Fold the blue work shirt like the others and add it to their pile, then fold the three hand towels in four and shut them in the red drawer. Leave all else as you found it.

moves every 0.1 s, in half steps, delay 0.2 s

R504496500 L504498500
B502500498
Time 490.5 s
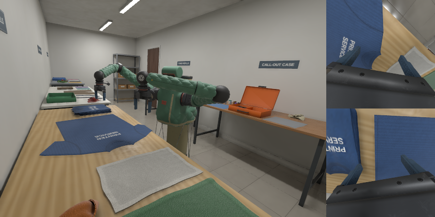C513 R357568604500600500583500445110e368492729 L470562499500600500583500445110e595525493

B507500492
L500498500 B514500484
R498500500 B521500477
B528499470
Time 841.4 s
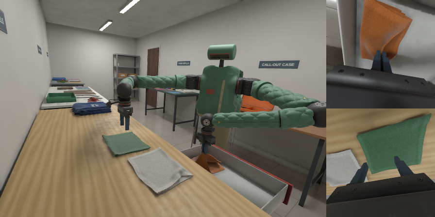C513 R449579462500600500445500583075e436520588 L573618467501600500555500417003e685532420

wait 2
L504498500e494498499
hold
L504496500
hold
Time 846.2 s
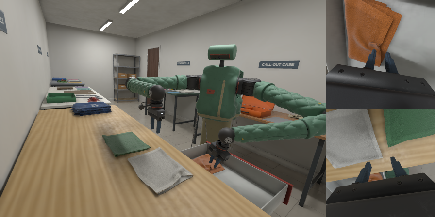C513 R497579454500600500445500584052e441523569 L584627454486596522553526420025e712539425

R576508481e526512438 L508480501494500495500
R576506481498500500496 L506478501492500495500
R578506481 L506476503492500497500
R576508485 L508478503494500495500
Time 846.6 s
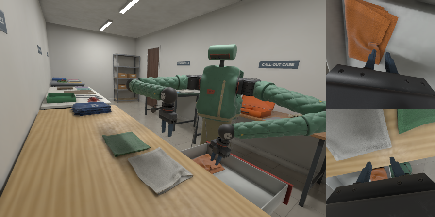C513 R513581450500600500445500584048e445523558 L585623454489598517554521419025e712535425

R576510485 L510478503494500495500
R576512487 L513480507492502495505
R575516491e533512445 L521482512492500495500
R575520495 L527482517492500495509
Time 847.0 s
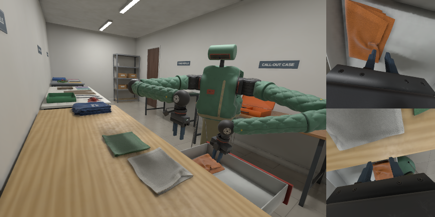C513 R529584446500600500445500584048e451526547 L587619454492599513555515418025e711532424

R573522497 L532482519492500495500
R572526499 L534484521494500495504e510490503
R572526499 L534486523494500495500e510490503
R570526501 L534486523494500495504e512490503
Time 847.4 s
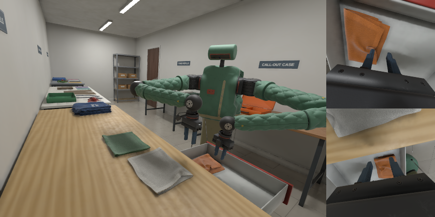C513 R545589444500600500445500584048e457528537 L593616457495600507555509417039e714530425

R568528500 L534486523494500495500
R568530500 L534486521492500495503
R562536502 L530490521494500495500
R552542503 L523494516496500496500
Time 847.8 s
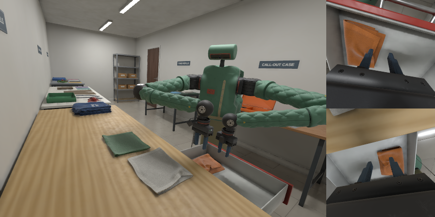C513 R560595444500600500445500584048e465532528 L601613461498600503555504417046e718527426

R538552504 L515500511496500498500
R524556504 L507506507
R512544503 L503506506
R508530503 L500502504
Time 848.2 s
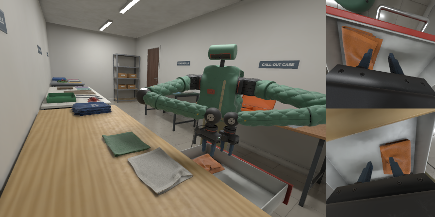C513 R570606444500600500445500584048e471539522 L605613464500600500555500417045e721527426

R504510502
R502502504 L500498502
hold
hold
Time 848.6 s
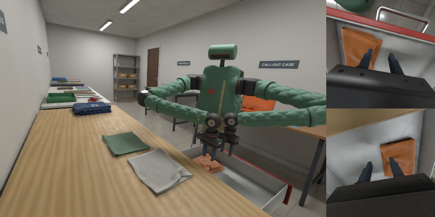C513 R572611444500600500445500584048e473543521 L605614464500600500555500417045e721527426

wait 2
R498498504 L498498504
R496498504 L496496504
R496498504
hold
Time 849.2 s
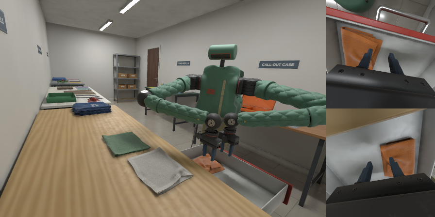C513 R572612444500600500445500584048e473543521 L605614464500600500555500417045e721528426

hold
hold
R500502502502500500500 L500502504
R500508504502500500497 L500508504502500500500
R498516504504500502500e509504491 L500516504
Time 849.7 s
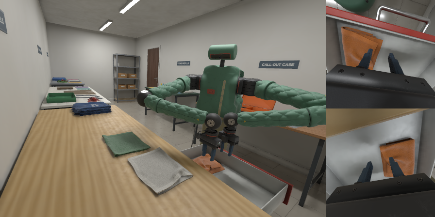C513 R571612444500600500445500584048e473543521 L605614464500600500555500417045e721528426

R496524504506500505500 L502522502504500502497
R496534504508500505500 L502532502506500505500
R496542504508500505500 L504538502508500505500e507522507
R494546503509500507500 L504544504508500505500e510520505
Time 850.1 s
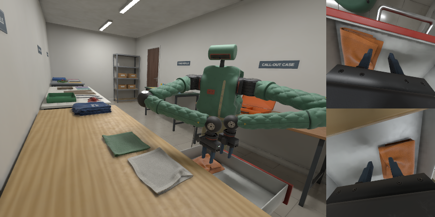C513 R571616444498600504445496583045e474544520 L605619464499600502555503417044e721530427

R494546503509500507497 L501544506507500507500e507524507
R496548504507500507500 L502546504506500505500e506524505
R496548504506500505500 L502546504506500505500
R496548504504500502500 L500546504504500502497
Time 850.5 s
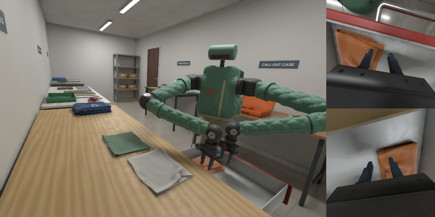C513 R570627445493599510445488583043e477548518 L606628465495600508555510417042e724534428

R498544504 L500544502
R500538504 L500538502
R500532502 L500530502
R500520502 L500520502
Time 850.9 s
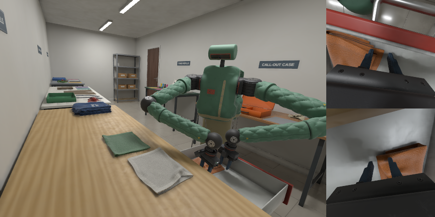C513 R569637445492599513446485583042e480553517 L606638465494599511555512417039e724539429

R500510502 L500510502
L502508502
hold
hold
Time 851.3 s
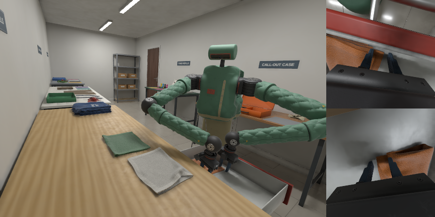C513 R569641445492599513446485583042e481555517 L606641465493599511555513417040e723542430

hold
R498502504502500500495 L500506504502500500496
R497502506502500502491 L498504504506500503492
R497502506502498502500 L497504506508500505500
R497502506502498502494 L497504508506500505493
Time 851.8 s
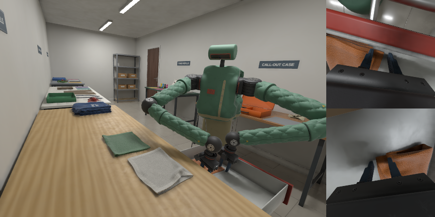C513 R569641445491598515446483582034e481555517 L606641465492599512555515418040e724542430

R495500508502500502500 L497506510504500502500
R495502508502500502495 L495504510504500502494
R495502508502500500500 L495504512506500503500
R495502508502500500496 L495504510506500503496
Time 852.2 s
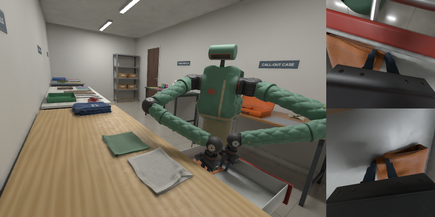C513 R569641446489598517446480582024e482555516 L606641466489598516554519418024e726542431

R495502508 L495504510504500502500
R495500508502500502490 L497504508504500502490
R495500510502500500490 L495504510504500502490
R495502510500500500493 L497502510502500500495
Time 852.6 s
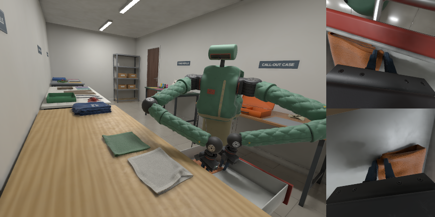C513 R568641447488598518446478581014e482555516 L605641467487597519554523419012e726543431

R495502508498500500493 L497502510500500500495
R497502506498500500494 Le486496495
R498502504500500500494
R498502504500500500494
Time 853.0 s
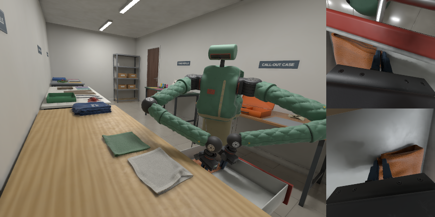C513 R568641448488597519446478581011e481554517 L604641468486597520554524419006e726543431

hold
L500502504500500498490
hold
hold
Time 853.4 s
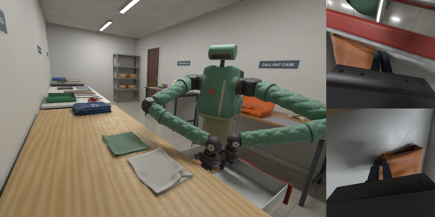C513 R567641448487597519446477581011e481554517 L604641468486597520554524419004e726542431

hold
R498498504 L500498504
R497492506 L499492506
R495482508500500500500 L497482508
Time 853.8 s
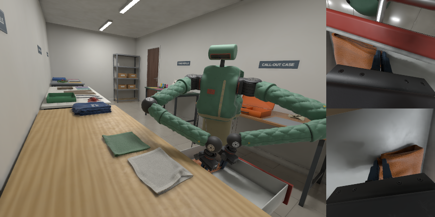C513 R567641448487597519446477581011e481554517 L604641468486597520554524419004e726542430

R495472512502500502500 L495472512
R493466513e496480496 L493466513
R493466513504500502500 L491466515502502502500
R491466515506500503500 L490468517504502502500
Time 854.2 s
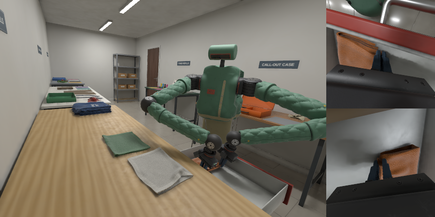C513 R567638449487597519446477581011e480553517 L604638469487597520554524419004e725541430

R488468519506500503500 L490468517506500503500
R488470519506500503500 L488468519506500505500
R488472519506500505500 L488470517506500505500
R493478513 L493478513
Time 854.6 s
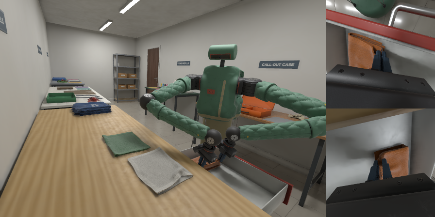C513 R564630452485596523447473580011e478548517 L601631472485596523553527420004e725539430

R495484510502500502500 L495486510504500502500
hold
R498496504 L500496504
hold
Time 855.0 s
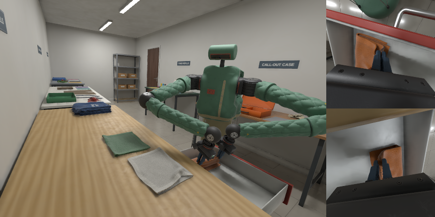C513 R563627455483595525447470579011e477546518 L600627474483595525552530421004e726539430

hold
hold
R497494506 L497494506498500498500
R495490510498500498500 L493488511
R488482517496500498500 L488478521496500498500
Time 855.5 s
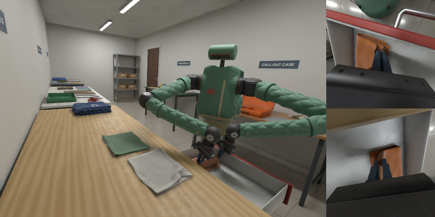C513 R563627455483595525447469579011e476546518 L600627474483595526552531421004e726539430

R484476525494502497500 L483470529494500497500
R479474528494502495500 L481466530492500495500
R481472528494500495500 L481464532494500495500
R481472528492500495500 L481464534494500495500e451486483
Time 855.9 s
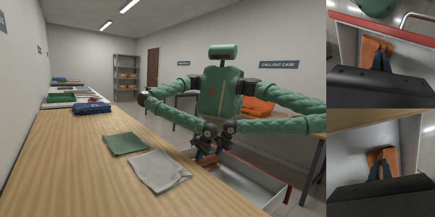C513 R560623458485596523447473580011e473544522 L597623479485596523553527420004e722538428

R481472528492500495500 L481466532492500495500
R479474528492500495500 L481466534492500495500
R479474530492500495500 L479468534493500493500
R481476530493500493500 L478470536491502493500
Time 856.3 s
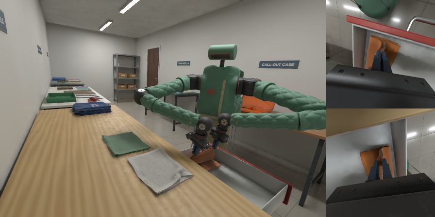C513 R556618464488598518446479582011e465542529 L593615485488598518554521419004e712535425

R481476530491500493500 L478472536491502493500
R479476532491500493500e468488545 L478472536491500493500
R479478532491500493500 L476472536489500493500
R481484530489500493500 L476480536489500493500
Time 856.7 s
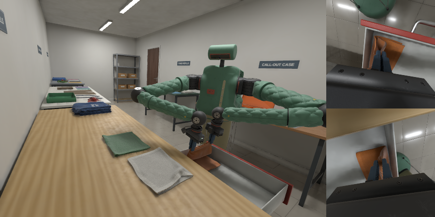C513 R552613470493599511445487583011e458540538 L589610492493599511554514417004e699533421

R481492530489500493500 L476490536489500493500
R483506529491500493500 L481504532491500493500e426498497
R486518523492500495500 L483516529492500495500e436504500
R495524512 L493524515e472518501
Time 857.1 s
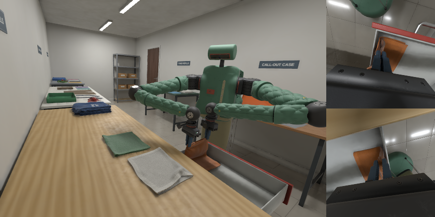C513 R548611476498600504445496583011e452539549 L584607499498600504555504417004e683532419

R502524500502500502500 L504526500502500500500e512526503
R506514497 L507514495504500502500e522514502
R506502499502500502500 L506504497
L502498502
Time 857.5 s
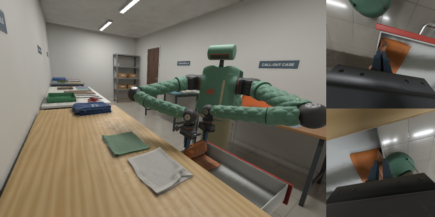C513 R547616478499600502445497583011e450541554 L582612501499600502555502417004e675534420

hold
R500498502
hold
hold
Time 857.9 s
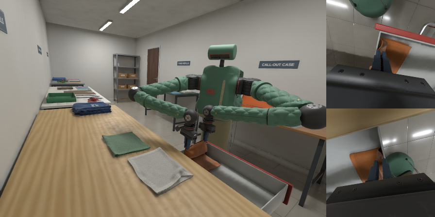C513 R547616478498600503445497583011e450541553 L582612501498600503555503417004e676534420

R507500493504500504500 L509502491504500502500
R516504479511500507500 L518506476509500507500
R523506470515500509500 L525512466513500511500
R523510470513500511500 L527514464515500511500
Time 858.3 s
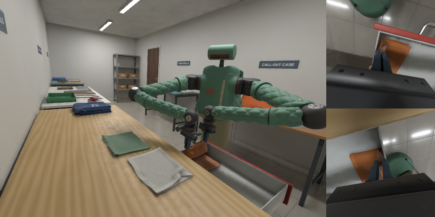C513 R547616477497600505445494583011e451541552 L583612500497600505555505417004e678535420

R521514472511500509500 L525518466513500509500
R521518474509500507500 L523520468511500507500
R521520474509500507500 L521524470509500507500
R519520474509500507500 L521524470509500507500
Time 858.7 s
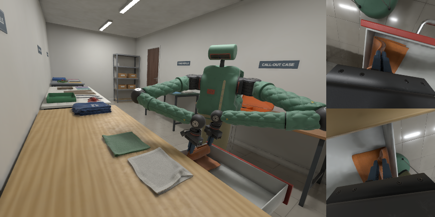C513 R552619470490598515446482582011e458542539 L589616492490598515554518418004e697537422

R519522472509500507500 L523526470509500507500e557504515
R519524474509500507500 L521528470509500507500
R516524477507500507500 L519530474509500507500
R514526479508500505500 L518534478510498505500
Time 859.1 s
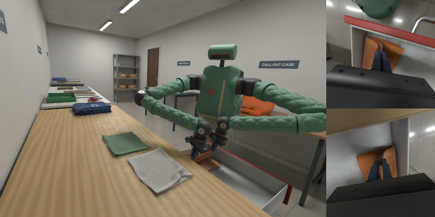C513 R556625464485596522447474580011e466545529 L593622485485597522553526419004e712538425

R512528479508500505500 L516536477510500505500
R514528479507500507500e542514462 L514536477507500507500
R512528483507500507500e540510464 L514536479507500507500
R511528485508500505500e539516468 L514534483508500505500
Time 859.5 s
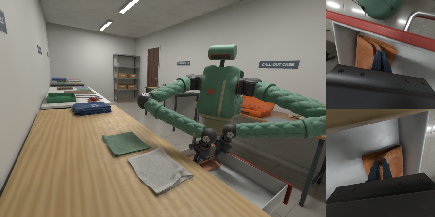C513 R559631459482594528448466578011e474548522 L597630480482594528552534421004e721541429

R509522489506500505500e532520477 L509528489508500505500
R505514494504500502500e524516484 L505518492
R502506498 L502508496
R500502502500500500500 L502502502
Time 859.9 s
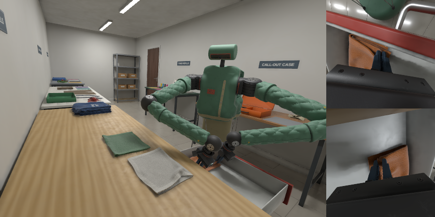C513 R562637456478592533449460576011e480550516 L600637476478592533550540423004e727544431

hold
L500498504502500500500
L500498502
hold
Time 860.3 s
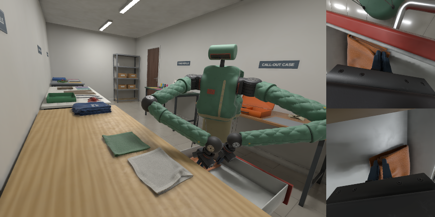C513 R562637456478591534449460576011e481551515 L600638475478592533550540423004e727544432

hold
R500496502500500500515 L500496502500500500522
hold
hold
hold
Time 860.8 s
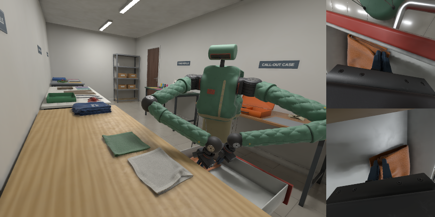C513 R562637455478591534449459576011e482551515 L600638475478591534550541424004e728544432

R500498502500500500505 L500498504498500500504
R500494500498500500500 L500494500496500498500
R504486496494500497510 L502488496496500496506
R509474491491500493500 L507474491491500493500
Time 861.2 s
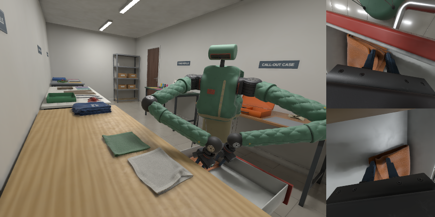C513 R562637455478591534449459576031e482551515 L600638475478592533550540423030e728544432

R513460487485500491500 L509462487485500491500
R517450490481500488500 L507454487481500488500
R516446496479500486503 L505456490479500486500e471470483
R514446499479500484500 L501456492477500486500e464468480
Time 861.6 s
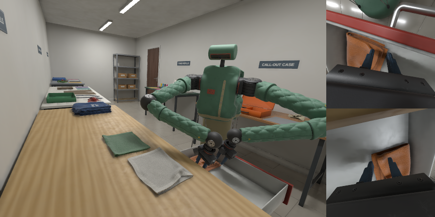C513 R564631453482595526448469579041e480549516 L602632473483595526552531421036e727541431

R514446499479500484500 L499454494477500486500e462470480
R512456499483500488500 L500464498483500488500e467478485
R508470501489500493500 L500476498489500491500
R506482503494500495500 L500486500
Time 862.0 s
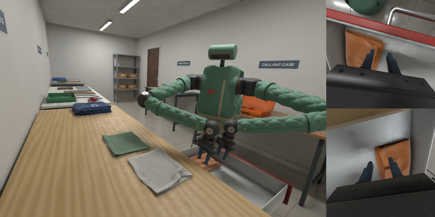C513 R567622452492599513445485582044e473546521 L602624471491599512554515418036e721534427

R502492502
R500498502498500500500
L500498502
hold
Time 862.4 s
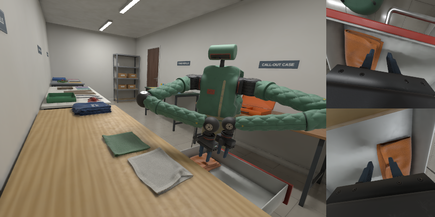C513 R568618452495600508445491583044e471545523 L602621470495600507555509417036e719532426

R500496504500500500496 L500496502498500500496
R498502504 L498500504
R495508506498500498483 L493506505498500498486
R491520509 L487516509498500498500
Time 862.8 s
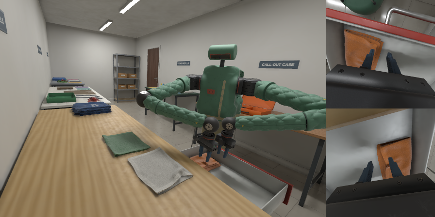C513 R568618452495600507445492583044e471545523 L602621470495600507555508417034e718532426

R485530511496500498486 L481526512496500496489
R483538512494500495500 L478532516494500495500
R481542514492500495487e485524527 L478534516492500495489
R482544516492500495500e488522525 L478536516492500497500
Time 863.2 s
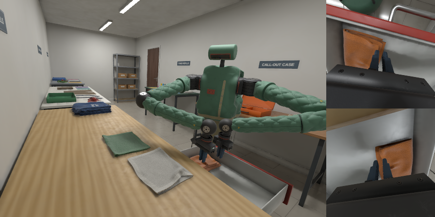C513 R566623453497600505445494583013e470547526 L599626472497600505555506417011e713534425

R485542513494500497500 L481534512494500497500
R489544511496500498500 L485536511496500498500
R493544507 L489538509
R496534504 L493532505
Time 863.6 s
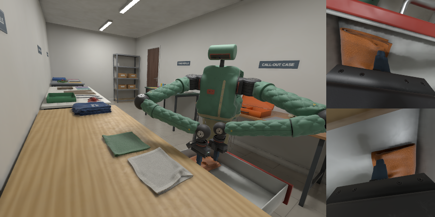C513 R563633456499600501445499583000e466552532 L595634474500600501555501417000e704540423

R498524504 L496520504e484510500
R500512504 L498510502
L498504502
hold
